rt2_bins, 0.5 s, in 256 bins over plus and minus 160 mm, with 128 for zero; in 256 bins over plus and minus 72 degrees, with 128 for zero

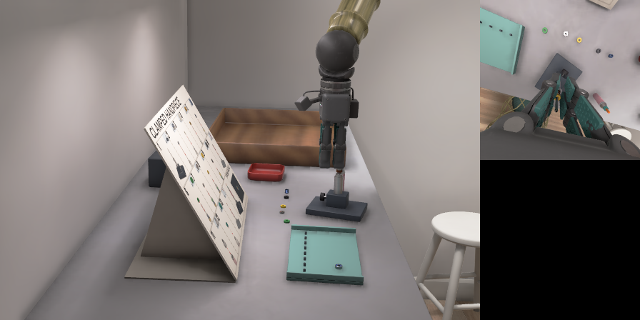R 606 -320 123, -1 -1 -100, -24 -97 1, 12. Camera 1080 919 497, -21 -94 -28, -98 21 2

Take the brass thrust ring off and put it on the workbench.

0 128 128 155 128 128 128 236
